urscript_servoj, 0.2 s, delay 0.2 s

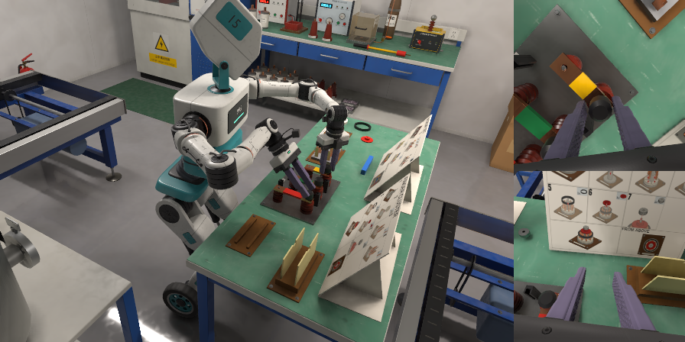R joints 101 46 -92 134 -124 94 96, 486 -184 153, 69 -12 -72, -17 -98 -1, 43. L joints 90 26 -85 84 -91 95 -166, 512 114 68, 0 0 -100, 70 72 0, 41. Torso joints 273. Base. Camera 627 -1262 938, -25 79 -56, 94 33 6
servoj([1.7591, 0.8096, -1.5999, 2.3347, -2.1692, 1.6467, 1.6744]) # right
rq_move(170) # right
servoj([1.5731, 0.4461, -1.4801, 1.4648, -1.5797, 1.6657, -2.8941]) # left
rq_move(172) # left
set_torso([0.273])
set_base([0.000, 0.000, 0.0000])

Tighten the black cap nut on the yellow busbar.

servoj([1.7541, 0.8099, -1.6043, 2.3362, -2.1771, 1.6445, 1.6775]) # right
servoj([1.5755, 0.4482, -1.4911, 1.4631, -1.5758, 1.6533, -2.6024]) # left
rq_move(173) # left
set_torso([0.275])
set_base([0.000, 0.000, -0.0001])
